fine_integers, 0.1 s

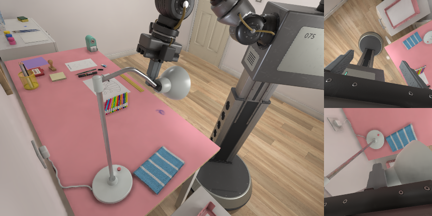R 354 -588 456, 21 -19 -96, -57 78 -28, 0. L 381 -71 689, 0 0 -100, 0 -100 0, 110. Camera 792 -556 732, -76 2 -65, -6 99 11
35412,-58827,45592,-9337,28254,-3706,0,38066,-7075,68907,-31404,-9,-4,11000

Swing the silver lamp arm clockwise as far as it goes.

35648,-58598,45566,-9327,28237,-3662,39,38072,-7040,68905,-31414,-8,3,11000
